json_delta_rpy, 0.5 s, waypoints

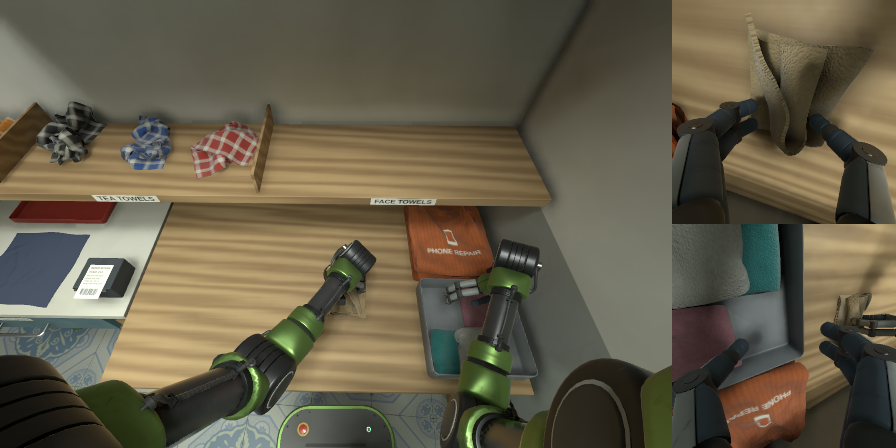R 427 -351 156, 1 44 -90, 1 90 44, 79, tips 0 -48 145, 12 47 146, -12 47 146. L 507 -39 51, 10 -24 -97, 3 97 -24, 56, tips 0 37 145, 12 -36 146, -12 -36 146. Base. Head 0 54. Camera 106 -2 968, 58 0 -81, 0 -100 0

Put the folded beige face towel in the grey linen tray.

{"right": {"position": {"x": 0.0, "y": -0.1, "z": -0.1}, "grip": 0.63, "thumb": {"thumb_x": 0.0, "thumb_y": -0.1, "thumb_z": -0.2}, "index": {"index_x": 0.0, "index_y": 0.4, "index_z": 0.0}, "middle": {"middle_x": 0.0, "middle_y": 0.4, "middle_z": 0.0}}, "left": {"position": {"x": -3.9, "y": -17.0, "z": 6.0}, "rotation": {"roll": 0.0, "pitch": 0.1, "yaw": 0.0}, "grip": 0.44, "thumb": {"thumb_x": 0.0, "thumb_y": 0.6, "thumb_z": 0.0}, "index": {"index_x": 0.0, "index_y": -0.3, "index_z": 0.1}, "middle": {"middle_x": 0.0, "middle_y": -0.1, "middle_z": 0.1}}, "base": {"forward": -0.1, "left": 0.1, "turn_left": 0.0}, "head": {"pan": 0.1, "tilt": 0.0}}
